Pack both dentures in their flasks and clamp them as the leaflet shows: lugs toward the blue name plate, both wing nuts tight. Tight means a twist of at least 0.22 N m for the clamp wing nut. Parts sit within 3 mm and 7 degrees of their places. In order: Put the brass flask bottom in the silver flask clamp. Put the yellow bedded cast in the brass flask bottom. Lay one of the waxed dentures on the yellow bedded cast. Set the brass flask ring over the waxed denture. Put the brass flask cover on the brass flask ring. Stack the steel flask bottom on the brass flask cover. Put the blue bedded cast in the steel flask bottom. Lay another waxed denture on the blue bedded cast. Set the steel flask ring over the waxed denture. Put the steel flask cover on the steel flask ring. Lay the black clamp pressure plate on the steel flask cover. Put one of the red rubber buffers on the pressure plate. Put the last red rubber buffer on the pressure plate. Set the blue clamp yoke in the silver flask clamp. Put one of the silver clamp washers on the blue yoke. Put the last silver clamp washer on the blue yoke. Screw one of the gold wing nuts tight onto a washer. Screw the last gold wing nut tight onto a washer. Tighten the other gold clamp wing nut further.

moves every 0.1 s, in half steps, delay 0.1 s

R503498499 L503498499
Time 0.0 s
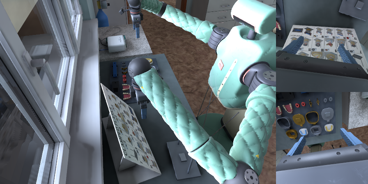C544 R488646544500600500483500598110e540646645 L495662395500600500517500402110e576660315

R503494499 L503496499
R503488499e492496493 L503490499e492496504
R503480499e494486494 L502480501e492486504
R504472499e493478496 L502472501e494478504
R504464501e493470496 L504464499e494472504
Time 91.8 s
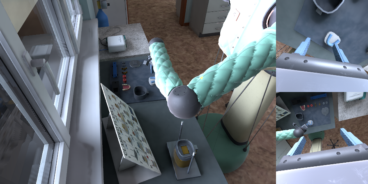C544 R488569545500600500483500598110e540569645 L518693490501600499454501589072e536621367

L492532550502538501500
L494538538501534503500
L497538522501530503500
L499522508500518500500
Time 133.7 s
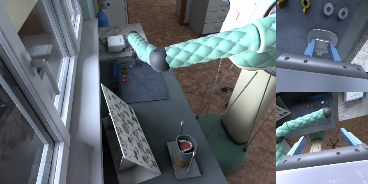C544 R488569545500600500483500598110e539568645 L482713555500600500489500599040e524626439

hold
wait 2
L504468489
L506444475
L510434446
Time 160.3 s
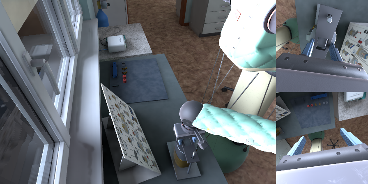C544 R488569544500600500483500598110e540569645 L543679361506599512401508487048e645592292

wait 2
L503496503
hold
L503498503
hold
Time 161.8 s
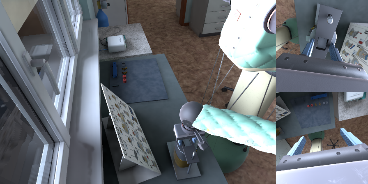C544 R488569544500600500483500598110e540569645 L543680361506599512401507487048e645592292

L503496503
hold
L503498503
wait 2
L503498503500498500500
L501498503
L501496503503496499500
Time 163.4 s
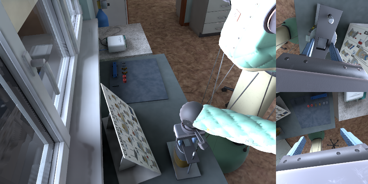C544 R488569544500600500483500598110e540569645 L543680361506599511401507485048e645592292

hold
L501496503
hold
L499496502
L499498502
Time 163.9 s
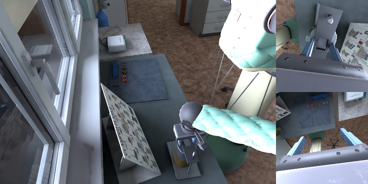C544 R488569544500600500483500598110e540569645 L543680361506599512401508486048e644592292

L501496504
hold
L503496505
L504496506
hold
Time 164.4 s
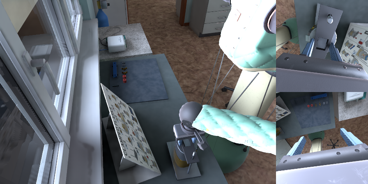C544 R488569544500600500483500598110e540569645 L543680361506599512401508486048e644592292

hold
L503496503
L503496503502500501500
L503496503502502501500
hold
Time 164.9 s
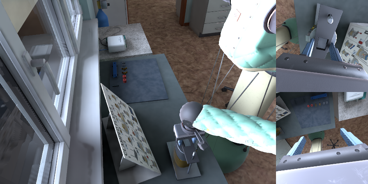C544 R488569544500600500483500598110e540569645 L543680361505599512401507487048e645592292

L503498503
L506498502
hold
L506496500
L506498500
L504498499
L503498499501500498500
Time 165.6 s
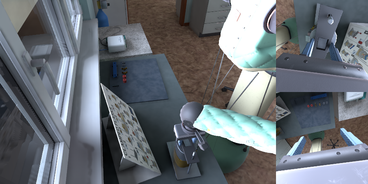C544 R488569544500600500483500598110e540569645 L543680361505599512401507486048e645592292

L502498501499496497500
L500498500499492497500
L499498502501492498500
L502498501
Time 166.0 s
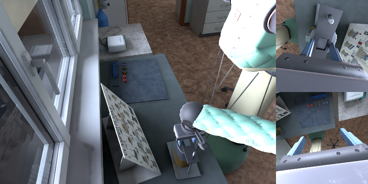C544 R488569544500600500483500598110e540569645 L543680361506599511401507485048e645592292

L502496501500502500500
L504496501502510501500
L504498501502518501500
L504498501501516503500
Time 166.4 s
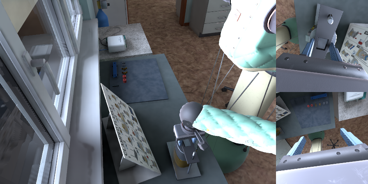C544 R488569544500600500483500598110e540569645 L543680361506599512401507487048e645592292

L503498503500508500500
L503498505499494497500
L501496504499482496500
L501494503499482497500
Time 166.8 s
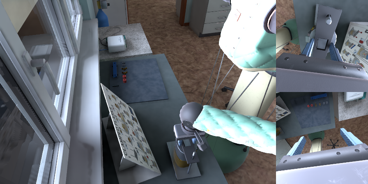C544 R488569544500600500483500598110e540569645 L543681361506599512401508487048e644593292

L502496501
L502498501500494500500
L502498501500498500500
L502500501502502501500
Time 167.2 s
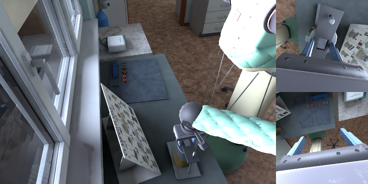C544 R488569544500600500483500598110e540569645 L543681361506599512402508483048e645593292

L501498503502506501500
L501498503502506501500
L501498503500504500500
hold
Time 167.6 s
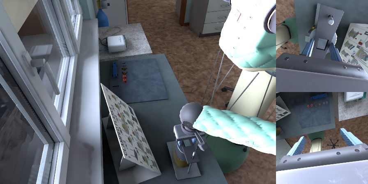C544 R488569544500600500483500598110e540569645 L543681361505599512401507485048e645593292

L501496503
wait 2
L502496501
L499496502
hold
L499498504
L498496506499502502500
L501496504
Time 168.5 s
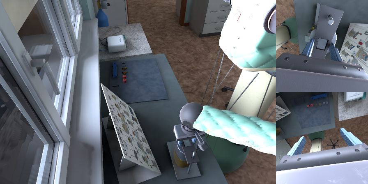C544 R488569544500600500483500598110e540569645 L543681361505599512401507486048e645593292

hold
L503496503
hold
L506496502
hold
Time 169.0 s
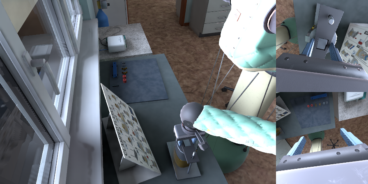C544 R488569544500600500483500598110e540569645 L543681361505599512401506486048e645593292

hold
L503498503
hold
hold
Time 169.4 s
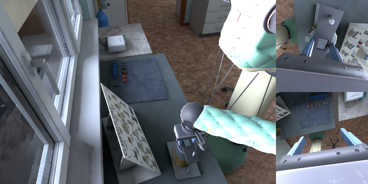C544 R488569544500600500483500598110e540569645 L543681361504599512401506486048e646593292

hold
L501498503
L504498501
L506498502
L506498500
L505498497
L506498496
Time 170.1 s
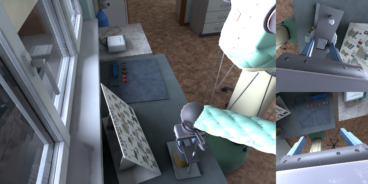C544 R488569544500600500483500598110e540569645 L543681361504599512401505486048e646593292

hold
L502494501500500500500
hold
hold
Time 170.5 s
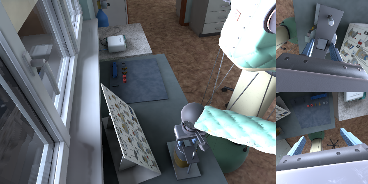C544 R488569544500600500483500598110e540569645 L543681361504599512401505486048e646593292

hold
hold
hold
L502496501
hold
L502498501
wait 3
L501498503
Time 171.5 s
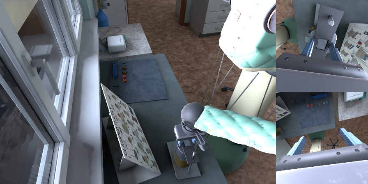C544 R488569544500600500483500598110e540569645 L543681361504599511401505486048e646593292

hold
L501498503500502500500
L503496503
hold
L501496503
hold
L504498501
L502496501
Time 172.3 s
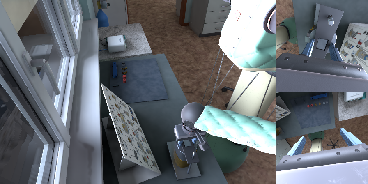C544 R488569544500600500483500598110e540569645 L543681361504599511401505486048e646593292

L499496502
hold
L501498504
hold
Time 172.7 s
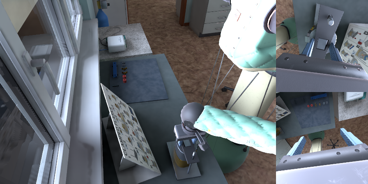C544 R488569544500600500483500598110e540569645 L543681361504599511401505486048e646593292

L503496505
hold
L504496506
L505496504
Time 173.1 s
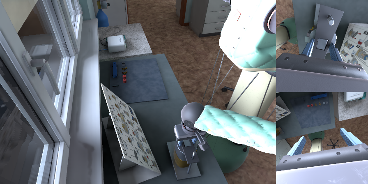C544 R488569544500600500483500598110e540569645 L543681361503599511401505486048e646593292

L506496502
L508496503
L506496500
L505498497
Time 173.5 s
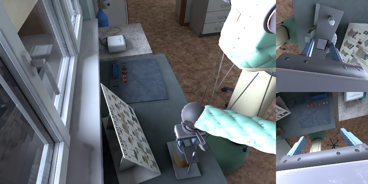C544 R488569544500600500483500598110e540569645 L543681361503599511401504486048e646593292

hold
L503498499501500498500
L502498501501498498500
L501498503501496498500
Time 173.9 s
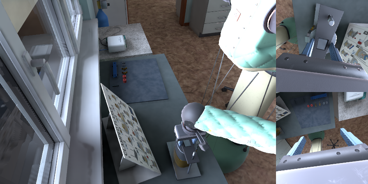C544 R488569544500600500483500598110e540569645 L543681361503599512401505486048e646593292

hold
L501498503501500498500
L501498503500504500500
L501498504500506500500
